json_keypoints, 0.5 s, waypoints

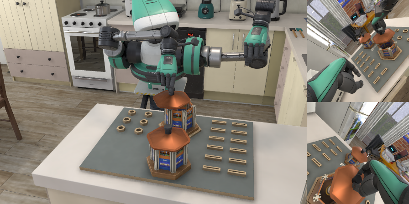R 518 183 209, 0 0 -100, 99 15 0, 7, tips 15 32 124, 15 63 125, 7 45 63, -10 43 56, -22 42 51. L 368 463 294, -1 1 -100, -96 27 1, 4, tips 15 -33 125, 16 -60 126, 6 -44 74, -10 -40 66, -22 -39 60. Base. Camera 1543 412 718, -85 -25 -47, -27 96 -3
{"right": {"points": [518.5, 183.4, 329.4, 504.8, 180.9, 209.4, 531.8, 185.1, 209.3], "thumb": [15.3, 31.9, 123.9], "index": [15.1, 63.5, 125.3], "middle": [6.5, 45.1, 62.7], "ring": [-10.2, 43.3, 55.7], "little": [-22.1, 42.0, 51.1]}, "left": {"points": [368.6, 462.0, 414.4, 356.4, 466.4, 294.5, 379.5, 459.8, 294.3], "thumb": [14.8, -32.8, 124.6], "index": [15.6, -60.0, 125.9], "middle": [6.1, -43.6, 74.2], "ring": [-9.8, -40.2, 66.0], "little": [-21.6, -38.8, 59.7]}, "base": [0.0, 0.0, 0.000]}

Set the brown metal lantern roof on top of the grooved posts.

{"right": {"points": [486.0, 212.1, 304.7, 475.9, 210.4, 184.8, 495.7, 213.1, 184.7], "thumb": [17.2, 50.7, 117.2], "index": [18.3, 44.0, 118.2], "middle": [6.5, 45.1, 62.6], "ring": [-10.3, 43.6, 55.4], "little": [-21.7, 42.0, 51.2]}, "left": {"points": [368.5, 462.0, 414.5, 356.3, 466.3, 294.6, 379.5, 459.8, 294.4], "thumb": [14.7, -32.9, 124.6], "index": [15.5, -59.9, 125.9], "middle": [5.8, -43.7, 73.5], "ring": [-9.8, -40.2, 65.7], "little": [-21.4, -38.8, 59.8]}}
